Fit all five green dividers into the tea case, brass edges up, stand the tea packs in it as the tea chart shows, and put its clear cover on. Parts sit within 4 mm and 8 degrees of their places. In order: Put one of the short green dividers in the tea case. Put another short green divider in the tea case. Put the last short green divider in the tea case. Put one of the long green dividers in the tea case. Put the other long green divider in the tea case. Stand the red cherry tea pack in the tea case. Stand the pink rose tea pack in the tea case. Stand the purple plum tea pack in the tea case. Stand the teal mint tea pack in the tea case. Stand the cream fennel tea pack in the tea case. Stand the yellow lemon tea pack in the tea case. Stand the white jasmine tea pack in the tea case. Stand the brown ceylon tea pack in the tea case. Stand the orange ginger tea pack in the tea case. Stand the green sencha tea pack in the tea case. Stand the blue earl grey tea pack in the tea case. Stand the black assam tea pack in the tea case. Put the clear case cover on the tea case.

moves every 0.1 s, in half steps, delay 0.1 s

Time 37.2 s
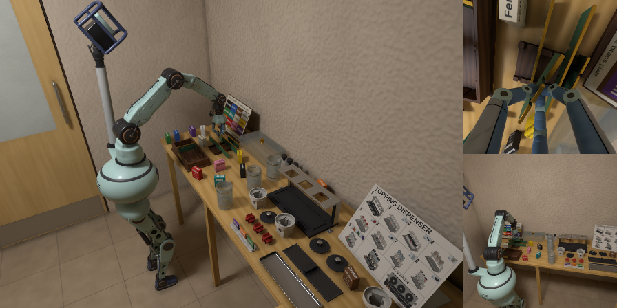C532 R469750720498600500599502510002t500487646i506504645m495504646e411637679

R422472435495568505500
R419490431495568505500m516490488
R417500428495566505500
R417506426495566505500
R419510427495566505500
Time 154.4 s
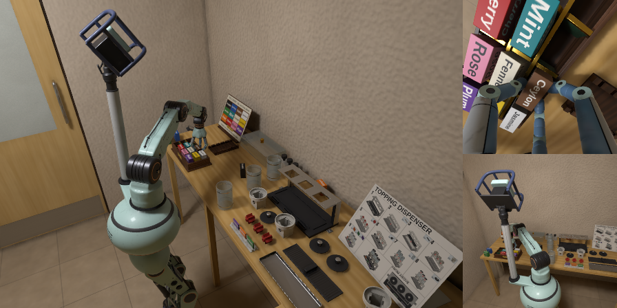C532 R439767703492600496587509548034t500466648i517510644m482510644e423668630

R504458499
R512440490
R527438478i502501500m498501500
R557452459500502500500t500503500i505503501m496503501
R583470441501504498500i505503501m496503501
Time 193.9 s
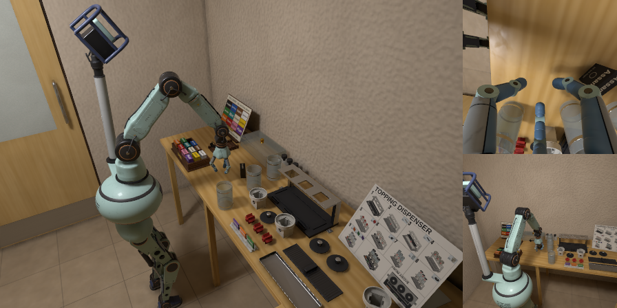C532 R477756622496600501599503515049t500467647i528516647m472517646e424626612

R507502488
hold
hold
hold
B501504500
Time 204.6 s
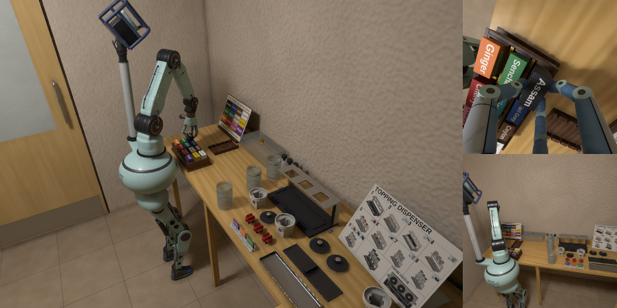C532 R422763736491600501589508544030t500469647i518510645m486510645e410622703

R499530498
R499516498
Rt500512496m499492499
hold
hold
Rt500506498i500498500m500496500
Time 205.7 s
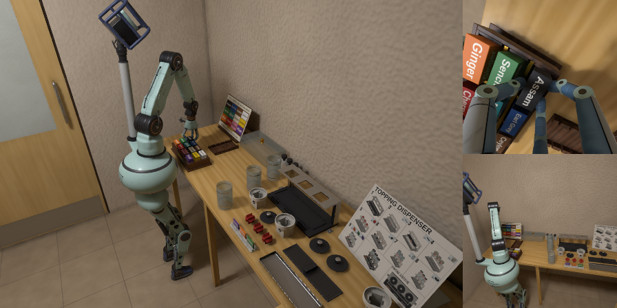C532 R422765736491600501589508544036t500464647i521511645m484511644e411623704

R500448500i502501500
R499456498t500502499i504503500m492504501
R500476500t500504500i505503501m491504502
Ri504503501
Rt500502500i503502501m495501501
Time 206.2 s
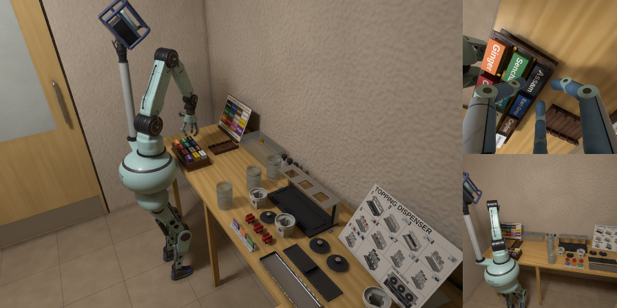C532 R422756736491600501589508544046t500467647i526514646m475516646e407618698

hold
hold
Ri501501500
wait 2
R506486471494500500500
R512472439487500497500
R514462415484500496500
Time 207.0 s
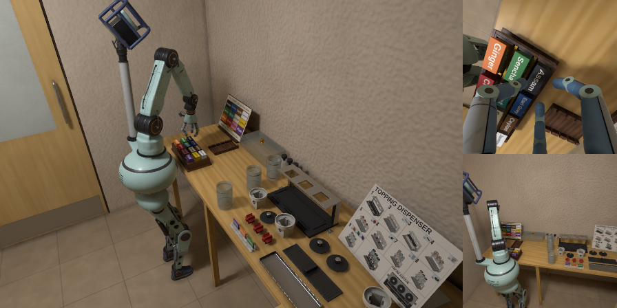C532 R423755734491600499589508544049t500467647i529516646m472516646e407617697

R514462401482500495500
R515470392480498495500
R519482391480498495500
R521498397478498494500
R518512410476498494500
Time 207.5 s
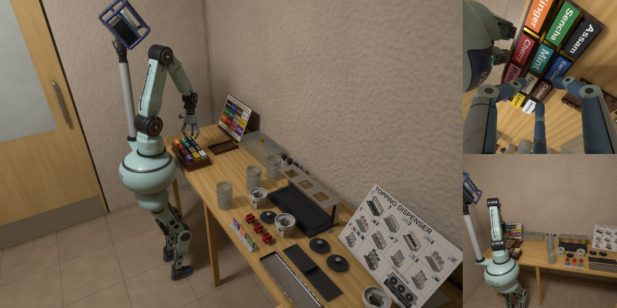C532 R427747704495598482589512543049t500467647i529516646m472516646e403610681

R512528439478498494500
R507536465482500495500
R503526487489500497500
hold
R499500498
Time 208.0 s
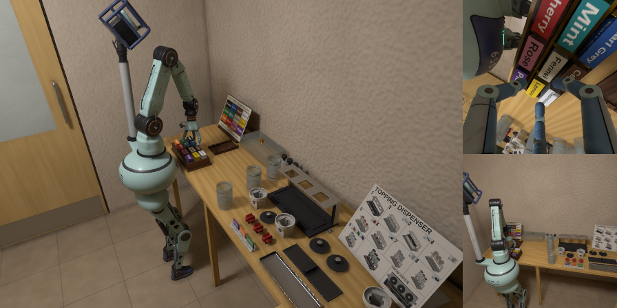C532 R430753692498595468590515542049t500467647i529516646m472516646e409613686

hold
R500500500
hold
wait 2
R499514498
R499528498
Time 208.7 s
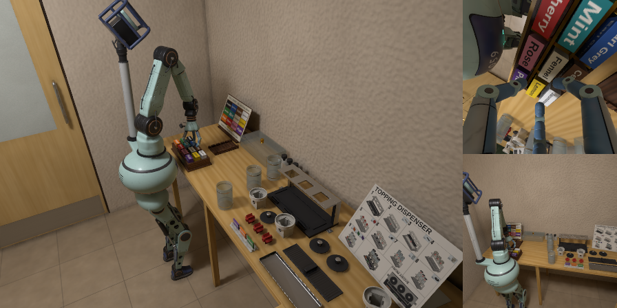C532 R430753692499595468589515542049t500467647i529516646m472516646e409613687

R499532498
R498528499
R498516499
R497506497
R496504495i503502503
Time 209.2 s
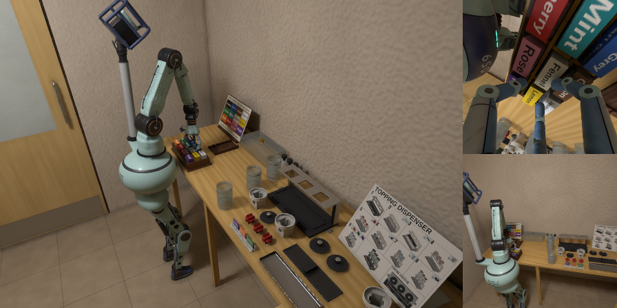C532 R429760692499595468589515542046t500467647i525515644m472516646e413617691

R496502495i504502503
R498494494i505503503
R499486496i506503503
R499470498i505502502
R498458501i501500500
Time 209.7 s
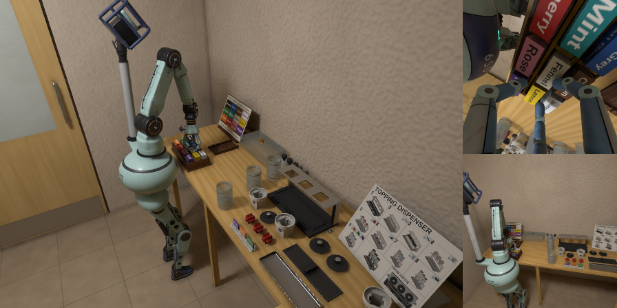C532 R429758691499595468589515542049t500467647i529517647m472516646e412616690

R498466499i499499499
R500482500i498499499
R502494499
hold
hold
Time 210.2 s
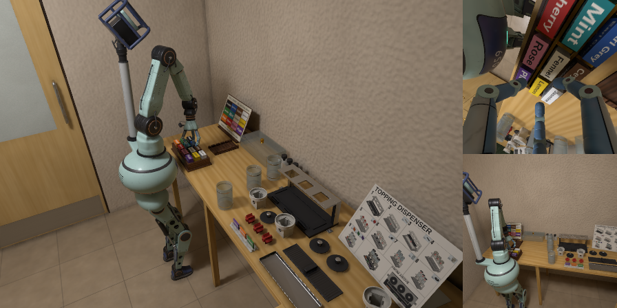C532 R429751691499595468589515542049t500467647i529517647m472516646e407612684

hold
hold
R537494506t500505500i495497500m504498500
R578488513504500499500
R607486518508500500500t500505500i495497500m504498500
R621486518510498499500t500503499i496498498m503498499
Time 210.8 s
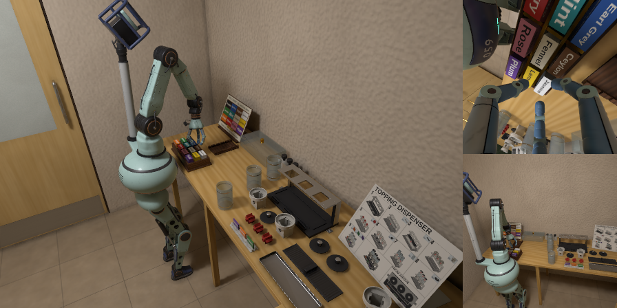C532 R443749693499596471589514542040t500472647i524514647m476514646e411613683

R626484521512498499500t500506498i492495497m507496498
R627482523512500499500t500502499i497498499m502499499
R629480524512500499500t500504499i495497499m504498499
R629480524510498499500t500498501i504502501m498501501
R627484523508498498500i504502501
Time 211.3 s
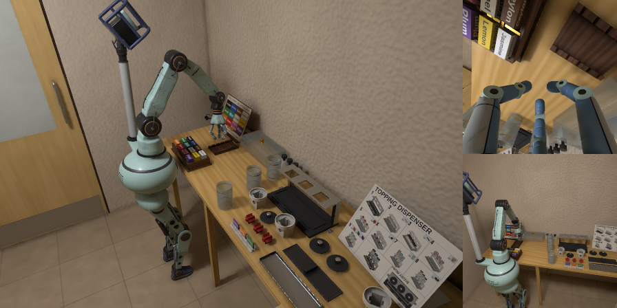C532 R478744699498598481589510544029t500477645i518511645m480511645e425620682

R626488521506500498500
R630492520506500498500i502501501m498501501
R630496520
R630502520503500497500
R628508518505500496500
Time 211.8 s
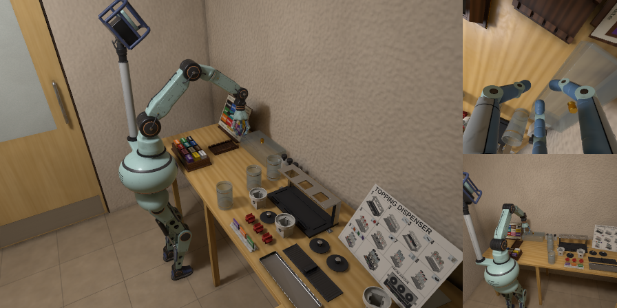C532 R513742704498599485589508545036t500474646i523513646m478513647e444637684

R625516517510498497500
R616524515514498498500
R586536511518500497500
R554540506518500497500
R523526502512498497500
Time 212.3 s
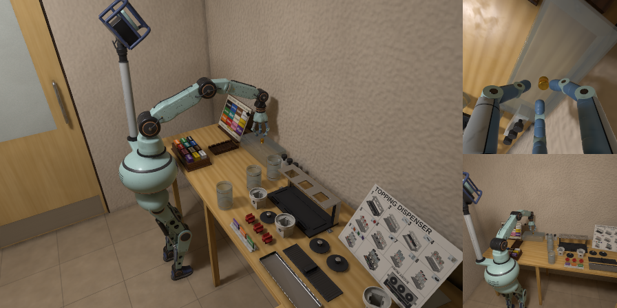C532 R539749707499600498589502546036t500474646i523513646m478513647e460661684

R506510500
hold
hold
hold
hold
hold
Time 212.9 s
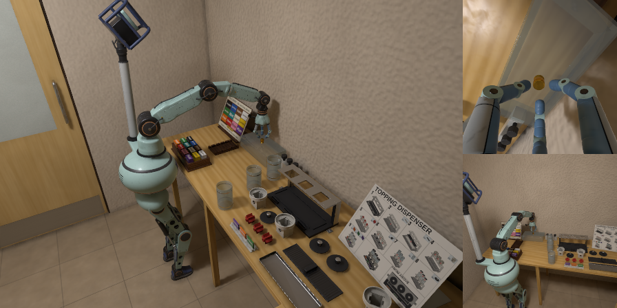C532 R540751707500600500589500546036t500474646i523513646m478513647e460662683

R500520500
R501538498
R501542498
R502532499500502500500
R500520500
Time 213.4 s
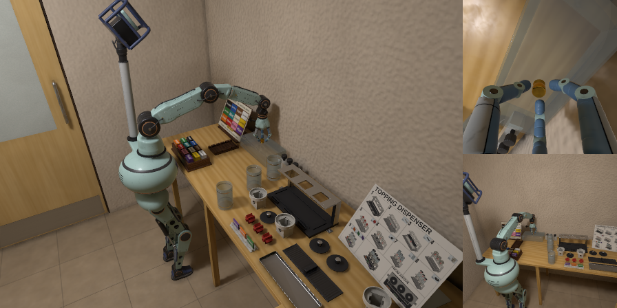C532 R540758707500600500589500546036t500474646i523513646m478513647e462666683

hold
hold
Rt500504500i496498500m504498500
R500502500
Rt500504500i496498500m504497500
R500502500t500504500i496498500m504497500
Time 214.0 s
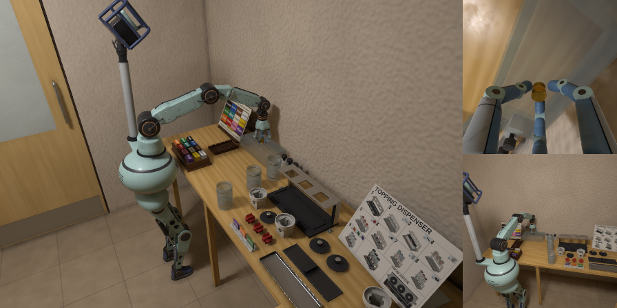C532 R540760707500600500589500546028t500478646i519511647m481511647e462666683

R500502500t500504500i496498500m504497500
R500504500t500499500i496498500m505498500
R500504500t500499500i496497500m505498500
R500504500i496497500m505498500
Rt500504498i495497497m505497497
R498506501t500513494i484491490m516491490
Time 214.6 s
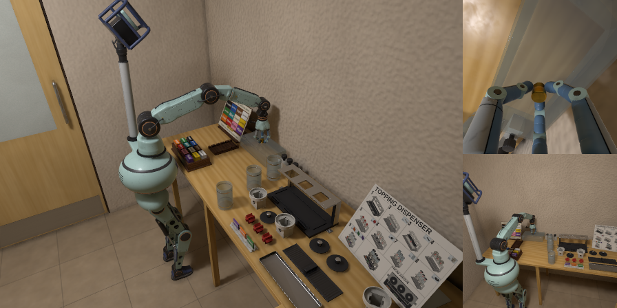C532 R540760707500600500589500546021t500479647i515508647m486508647e462666683

R498504501t500521489i475486482m525486481
Rt500522489i473485481m527485480
R500498500
R500490500i475485482
R500470500m526485482
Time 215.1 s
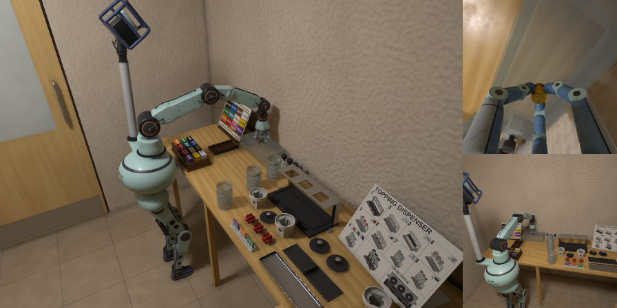C532 R540760707500600500589500546016t500482645i513508645m488507645e462666683

R500444500
R501414496
R501392489
R502378477
R503376466
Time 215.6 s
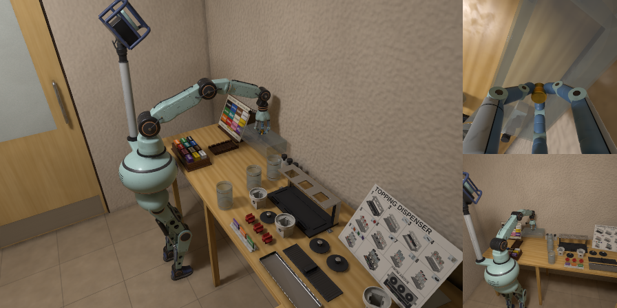C532 R540740705500600500589500546015t500482645i513508645m488507645e459659682

R496380455
R484392450
R464418454
R443450466
R416482482
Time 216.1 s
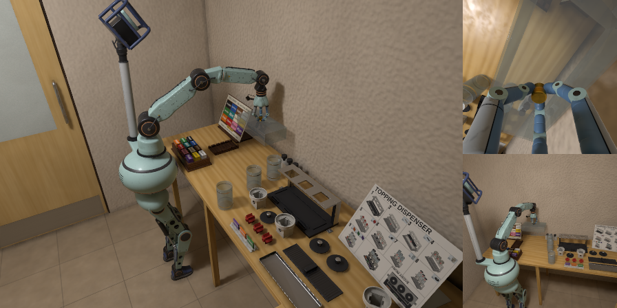C532 R535714694500600500589500546015t500482645i513508645m488507645e452643675

R393506497
R381526512
R380542523
R389554533
R397560541
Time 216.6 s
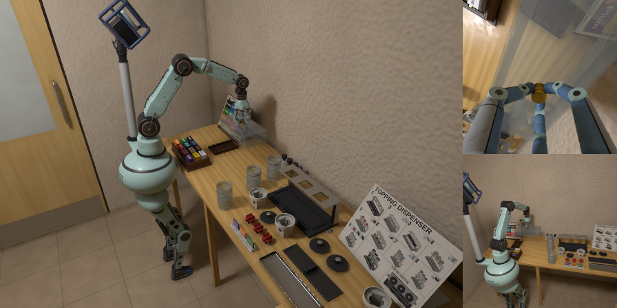C532 R503722697501600500589499546015t500482645i513508645m488507645e428620674

R411566554
R427572564t500521489m525487482
R449566562
R469550552
R486526531
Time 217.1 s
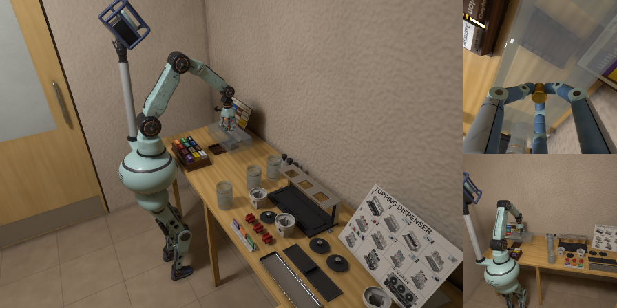C532 R486740713500600499589500546015t500483645i513508645m488507645e426621682

R496508509
hold
hold
B499499500
B491495500
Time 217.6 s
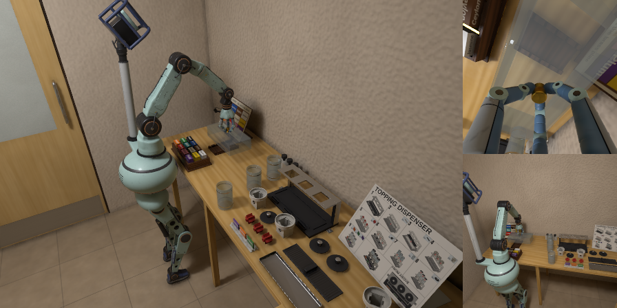C532 R485741714500600500589500546015t500483645i513508645m488507645e427622683

B479487500
B468480499
B464477499
R497494497502500499500t500521488i474486482 B469481500
R501496504 B482489500
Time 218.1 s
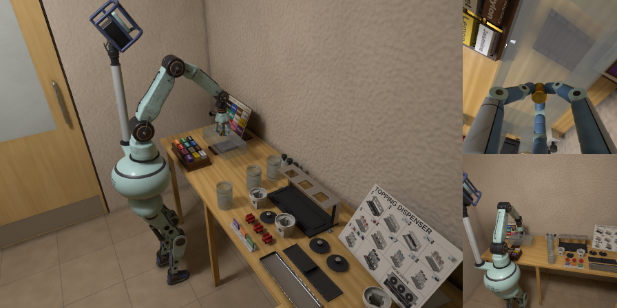C532 R476741698500600500589500546015t500483645i513508645m488507645e418622667

hold
hold
hold
hold
hold
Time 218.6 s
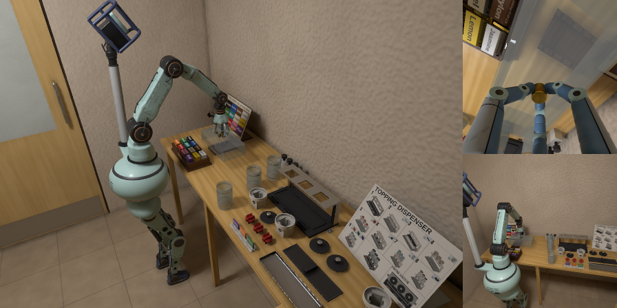C532 R476741698500600500589500546015t500483645i513508645m488507645e417621666

hold
hold
hold
hold
R494494500
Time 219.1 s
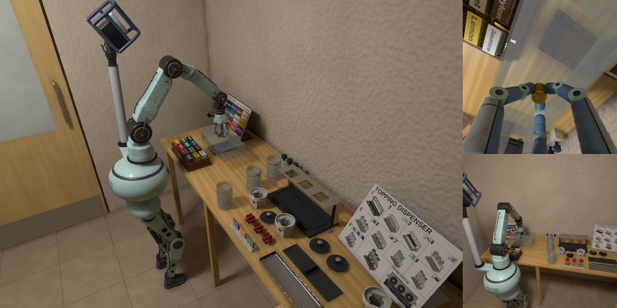C532 R476741697500600500589500546015t500483645i513508645m488507645e417621666

R472480506
R447462513
R421452514
R404450512
R394462509
